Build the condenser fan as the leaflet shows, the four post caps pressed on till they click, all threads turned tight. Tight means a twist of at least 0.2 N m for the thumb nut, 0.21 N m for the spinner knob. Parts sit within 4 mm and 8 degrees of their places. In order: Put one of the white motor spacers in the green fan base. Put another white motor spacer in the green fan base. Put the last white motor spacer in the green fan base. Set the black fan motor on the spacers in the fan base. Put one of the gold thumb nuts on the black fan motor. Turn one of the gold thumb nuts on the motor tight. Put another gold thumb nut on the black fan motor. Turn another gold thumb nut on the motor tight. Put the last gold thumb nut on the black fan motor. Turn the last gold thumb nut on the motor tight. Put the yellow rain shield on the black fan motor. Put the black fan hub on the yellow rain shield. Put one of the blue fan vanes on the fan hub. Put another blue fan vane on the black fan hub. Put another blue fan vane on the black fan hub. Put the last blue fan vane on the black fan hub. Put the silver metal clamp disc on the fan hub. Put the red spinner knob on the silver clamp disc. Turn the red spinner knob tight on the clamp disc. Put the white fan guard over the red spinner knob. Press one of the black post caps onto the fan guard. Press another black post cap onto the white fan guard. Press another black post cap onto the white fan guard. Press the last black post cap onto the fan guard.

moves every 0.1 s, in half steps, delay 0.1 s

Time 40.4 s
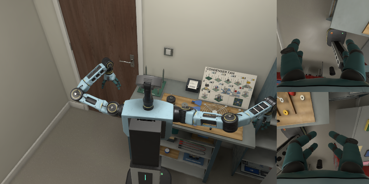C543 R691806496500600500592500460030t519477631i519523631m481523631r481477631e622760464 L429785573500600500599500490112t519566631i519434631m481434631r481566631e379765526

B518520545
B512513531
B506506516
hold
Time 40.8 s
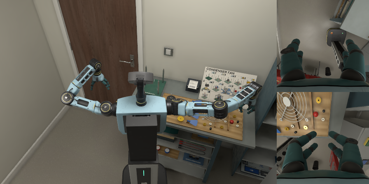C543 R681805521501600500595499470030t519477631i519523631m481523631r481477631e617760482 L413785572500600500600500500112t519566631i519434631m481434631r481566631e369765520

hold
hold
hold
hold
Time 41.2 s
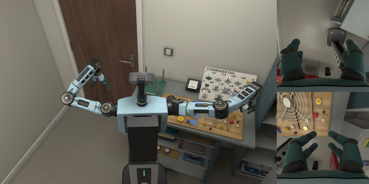C543 R683806521500600500595500470030t519477631i519523631m481523631r481477631e617760482 L415784571500600500600500500112t519566631i519434631m481434631r481566631e370765520

hold
hold
hold
R499518497
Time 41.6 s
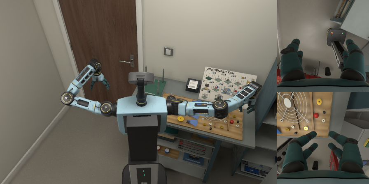C543 R683806521500600500595500470030t519477631i519523631m481523631r481477631e617760482 L414784571500600500600500500112t519566631i519434631m481434631r481566631e370765520

R499540497
R499572497
R500598496
R500622496
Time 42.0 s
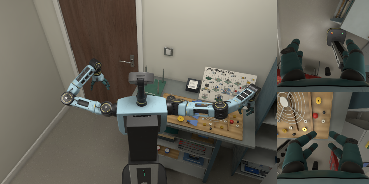C543 R683816521500600500595500470030t519477631i519523631m481523631r481477631e617762481 L414784571500600500600500500112t519566631i519434631m481434631r481566631e370765520

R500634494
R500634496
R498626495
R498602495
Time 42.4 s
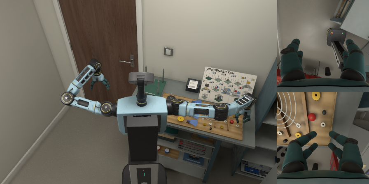C543 R683838520500600500595500470030t519477631i519523631m481523631r481477631e618767483 L415784571500600500600500500112t519566631i519434631m481434631r481566631e370765520

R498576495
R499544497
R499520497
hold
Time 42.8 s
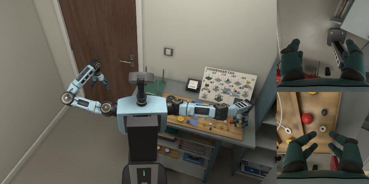C543 R683848520500600500595500470030t519477631i519523631m481523631r481477631e619769485 L415784571500600500600500500112t519566631i519434631m481434631r481566631e370765520

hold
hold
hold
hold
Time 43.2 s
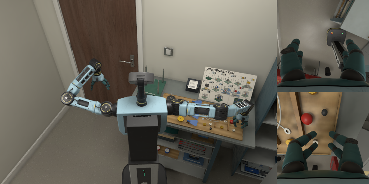C543 R683849520500600500595500470030t519477631i519523631m481523631r481477631e619769485 L414784571500600500600500500112t519566631i519434631m481434631r481566631e370765520

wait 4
R491498490500488500500e497504486
R484498481500474500500
R476498469500452500500
R470498462500434500500
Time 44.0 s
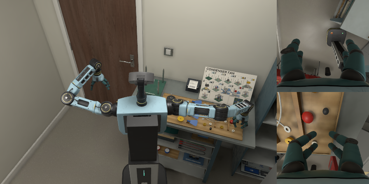C543 R682849518500600500597500478030t519477631i519523631m481523631r481477631e618769481 L415784571500600500600500500112t519566631i519434631m481434631r481566631e370765520

R467498459499422502500
R465498458499420502500
R468498461499432502500
R474498468499448502500
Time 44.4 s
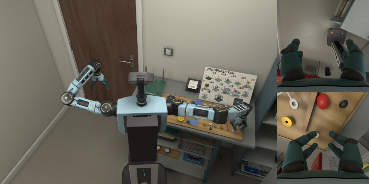C543 R677848512500600500598500520030t519477631i519523631m481523631r481477631e615767474 L414784571500600500600500500112t519566631i519434631m481434631r481566631e370765520

R483498478500468500500
hold
hold
hold
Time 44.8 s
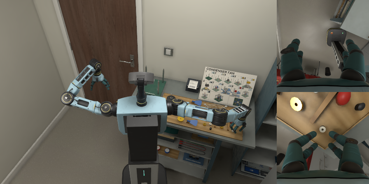C543 R674848508501600500593500538030t519477631i519523631m481523631r481477631e613766471 L414784571500600500600500500112t519566631i519434631m481434631r481566631e370765520

hold
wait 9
R500512500e502512501
R500524500502500501500
R499536502
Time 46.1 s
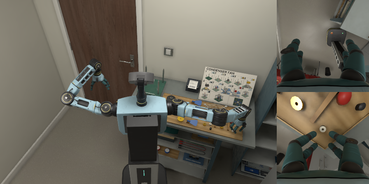C543 R674849508500600500593500538030t519477631i519523631m481523631r481477631e614767471 L414785571500600500600500500112t519566631i519434631m481434631r481566631e370765520

R498540499
R498534499
R498526499
hold
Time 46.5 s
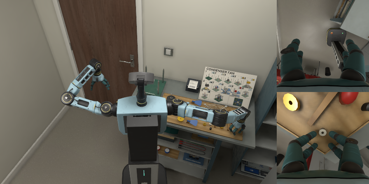C543 R674856509500600500593500538030t519477631i519523631m481523631r481477631e615769472 L415784571500600500600500500112t519566631i519434631m481434631r481566631e370765520

hold
hold
Rt500505500i500494500m500494500r500505500
Rt500502500i500498500m500498500r500501500
Rt500505499i500492498m500492498r500507498
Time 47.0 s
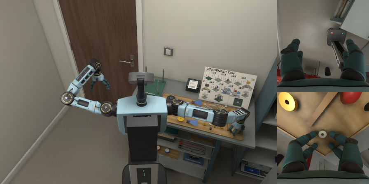C543 R674857509500600500593500538026t519479631i519521631m481521631r481479631e615770473 L414784571500600500600500500112t519566631i519434631m481434631r481566631e370765520

Rt500505500i500495500m500495500r500504500
Rt500504500
Rt500503501i500497501m500497501r500502501
Rt500499500i500502500m500497500r500503500
